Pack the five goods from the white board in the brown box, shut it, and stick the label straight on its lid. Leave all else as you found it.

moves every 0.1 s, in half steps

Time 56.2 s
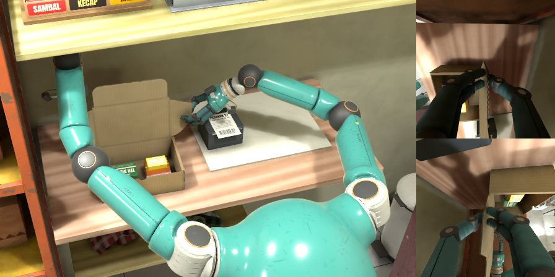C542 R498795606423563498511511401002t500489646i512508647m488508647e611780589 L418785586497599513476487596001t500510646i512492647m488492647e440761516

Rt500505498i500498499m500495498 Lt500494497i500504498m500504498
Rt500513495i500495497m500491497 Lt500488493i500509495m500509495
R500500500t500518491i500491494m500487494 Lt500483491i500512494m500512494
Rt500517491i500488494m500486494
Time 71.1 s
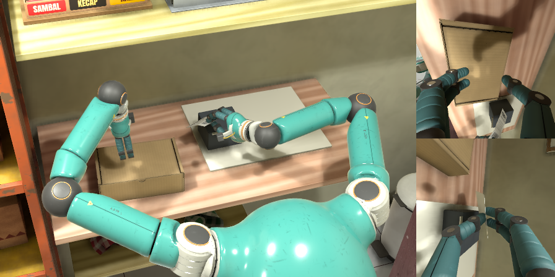C542 R516794598436538567475407528000t500494645i512506647m488507646e622771587 L450793573501595531476470592058t500538646i512463647m488463647e426763489

R428506472501434504500e525514497 L446486514527498521500
R428502472501434504500 L460486511521498516500
R430506474501434504500 L480494505513500507500
R431506472501436504500 L496498501504500501500
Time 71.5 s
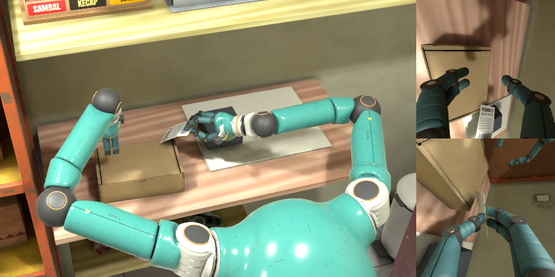C542 R499794591411535528467407513000t500494645i512506647m488507646e624773587 L441790575489588546480453586058t500538646i512463647m488463647e425762482

R445504478501450504500
R461500485501466504500 L500500500
R466504486500472503500
R468502487500474500500
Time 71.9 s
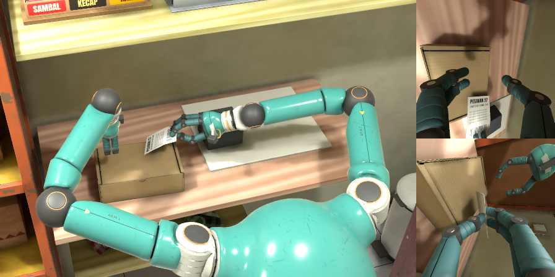C542 R489795586405532500468405502000t500494645i512506647m488507646e617762586 L441790575489588546480453586058t500538646i512463647m488463647e425762482

R463500488501472501500e417380455
R445502484503466503500
R431514472500462500500
R435516471500474500500
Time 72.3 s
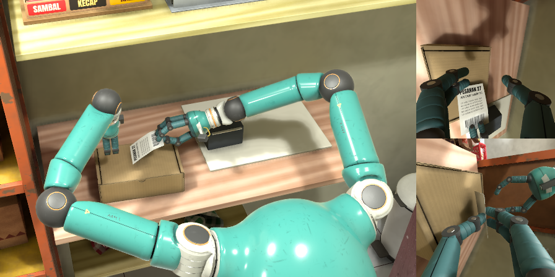C542 R477795581408531477470405494000t500494645i512506647m488507646e595744577 L441790575489588546480453586058t500538646i512463647m488463647e425762482

R449518474500488500500
R475510486
R493502496
hold
